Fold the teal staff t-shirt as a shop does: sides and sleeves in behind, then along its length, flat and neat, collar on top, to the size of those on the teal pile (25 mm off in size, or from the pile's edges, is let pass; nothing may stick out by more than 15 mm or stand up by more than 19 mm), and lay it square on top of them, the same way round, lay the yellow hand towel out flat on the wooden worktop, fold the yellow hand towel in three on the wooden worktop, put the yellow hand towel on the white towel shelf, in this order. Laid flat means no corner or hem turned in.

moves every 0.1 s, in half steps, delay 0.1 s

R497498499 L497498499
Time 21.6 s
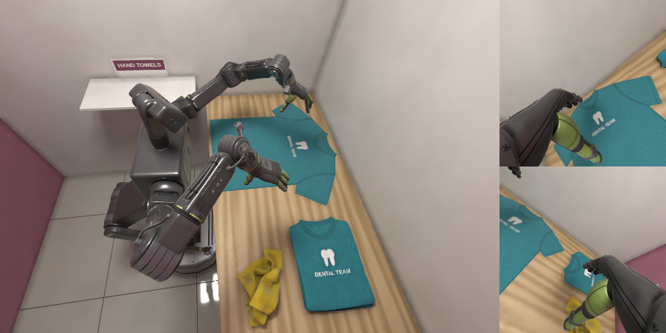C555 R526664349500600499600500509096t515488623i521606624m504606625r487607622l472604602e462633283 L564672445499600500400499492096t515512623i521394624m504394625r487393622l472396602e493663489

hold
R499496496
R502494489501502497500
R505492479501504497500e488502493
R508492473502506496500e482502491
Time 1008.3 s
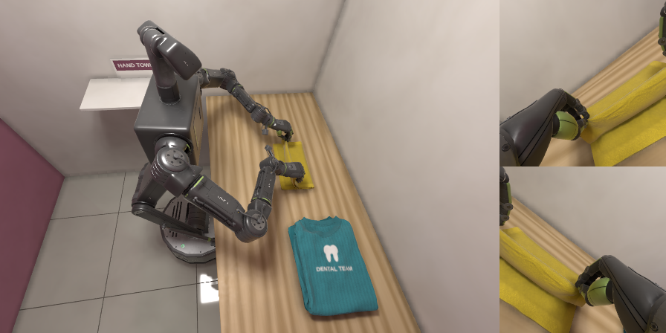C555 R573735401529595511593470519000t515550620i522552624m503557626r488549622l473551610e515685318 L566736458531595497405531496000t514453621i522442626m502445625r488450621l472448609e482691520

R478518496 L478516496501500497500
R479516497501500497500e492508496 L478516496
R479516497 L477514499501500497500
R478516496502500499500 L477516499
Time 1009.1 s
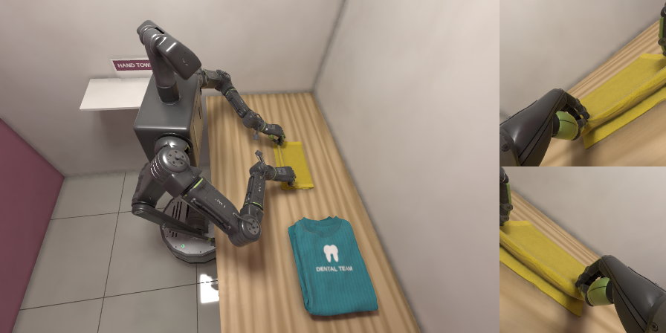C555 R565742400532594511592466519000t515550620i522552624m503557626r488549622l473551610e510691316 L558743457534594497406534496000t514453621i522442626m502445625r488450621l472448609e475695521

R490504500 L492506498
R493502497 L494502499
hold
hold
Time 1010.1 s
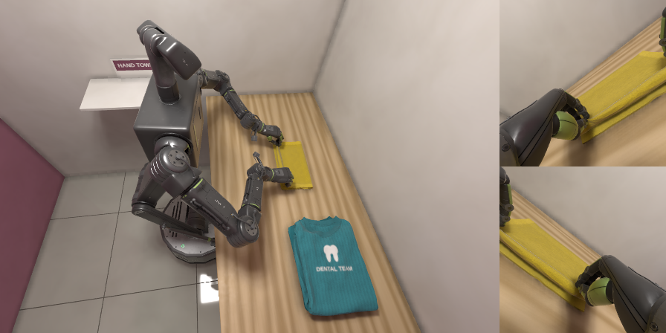C555 R563744400532594512592466519000t515550620i522552624m503557626r488549622l473551610e509692316 L556745457534594496406534496000t514453621i522442626m502445625r488450621l472448609e474695521

R493504497 L492504498502498499500
R494504499 L494504499
R494504499 L494504499e503498501
R494502499
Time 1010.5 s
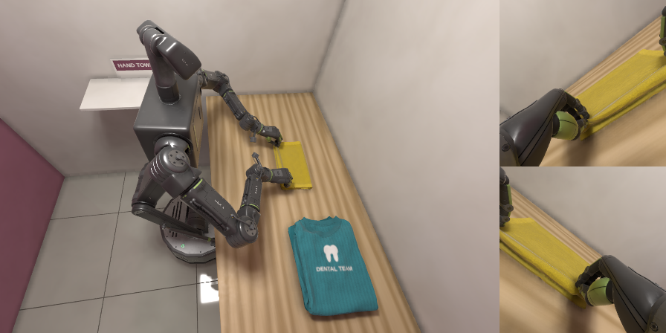C555 R562746400532594512592466519000t515550620i522552624m503557626r488549622l473551610e508693316 L555747457534594497406534496000t514453621i522442626m502445625r488450621l472448609e474696521

L497500499499500498500
hold
R499500498
hold
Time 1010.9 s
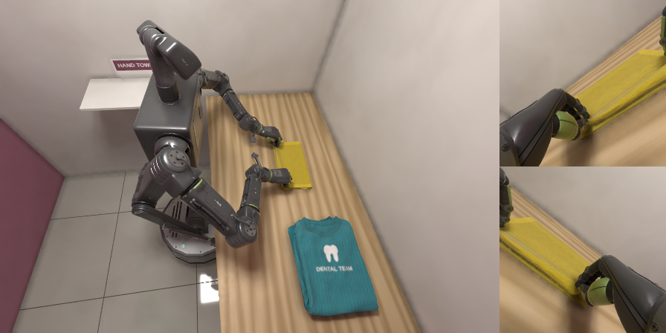C555 R562746400532594512592466519000t515550620i522552624m503557626r488549622l473551610e508693316 L555747457535594497406535495000t514453621i522442626m502445625r488450621l472448609e474696521

R499498498502498499500
hold
R496498498500500500500
hold
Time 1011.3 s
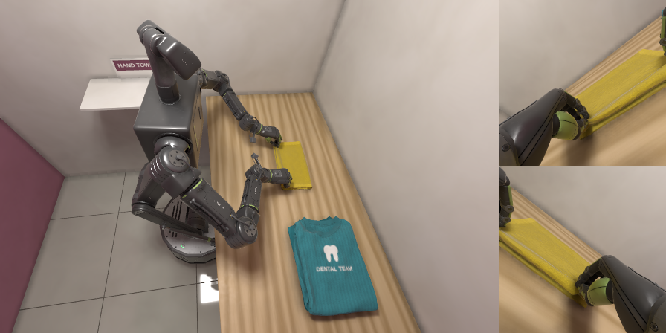C555 R562746400533594513592465519000t515550620i522552624m503557626r488549622l473551610e508693315 L555747457535594497406535495000t514453621i522442626m502445625r488450621l472448609e474696521

hold
Rt505527483m502485493 Lt506469480i497524489
Rt503513492i498491495m501495496r499508501l498508501 Lt504483490i498513494m502502498r499492502l499493502
Rt501485503i500511501m501513500r499522502l497522502 Lt501512502i499492500m501485501r499481502l498481502
R499498498t500464505i499525501m501520499r500533501l500527501 Lt500534503i499479500m501477500r500470501l500472501
Rt500458505i499527500m501525499r501524499l500523500 Lt500540503i498475499m501479500r501477499l501477499
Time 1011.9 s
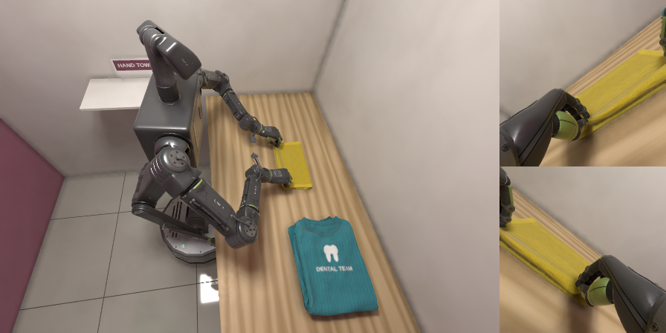C555 R562746400532594512592466519000t515547620i522557625m503563626r487563624l470565611e508693315 L555747457535594497406535495002t515455621i522439625m503438625r487438623l470436611e474696521

Rt500467502i498528499m501518499r501512498l501512499 Li499480500m501482500l501486499
Rt500486500i498520498m500511500r500505498l501509498 Lt500512500i499491500m500491500r500493499l502492498
Rt500497500i498513499m500505500 Li500498500
Ri500502500m500501500 Lm500499500
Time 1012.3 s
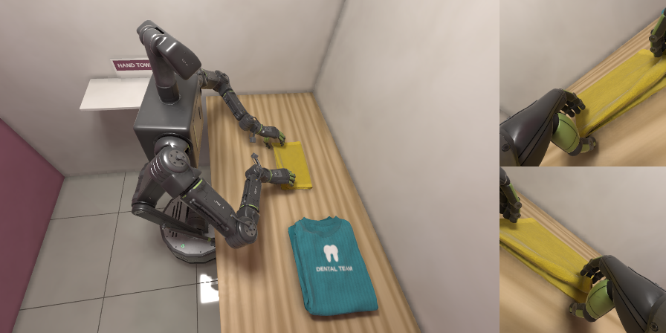C555 R562746400532594512592466519064t515509624i520590624m504585625r488582622l472584610e508693315 L555747457535594497406535495060t515491624i521416625m504417625r488418622l472416610e474696521

Ri501493501m500498500 Lt500499500l500499500
Ri501491501m500497500r500501500
hold
hold
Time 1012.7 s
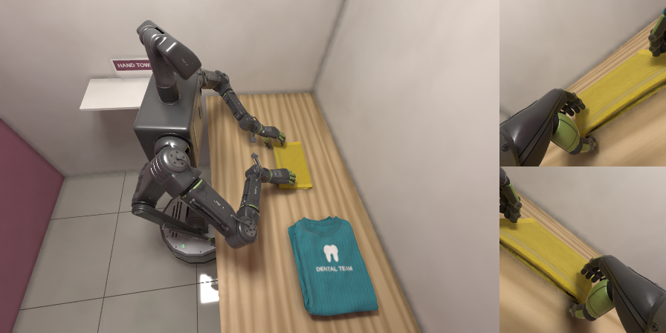C555 R562746400532594512592466519059t515510625i521584625m504584625r488584622l472586609e508693315 L555747457535594497406535495058t515490624i521417625m504416625r487416622l472414609e474696521

R499496498499500503500 L496496498501500504500
R496496498499502506500 L493494497500500507500
R496494498497502507500 L492492498500500507500
R494492499497500507500 L494490499500500507500
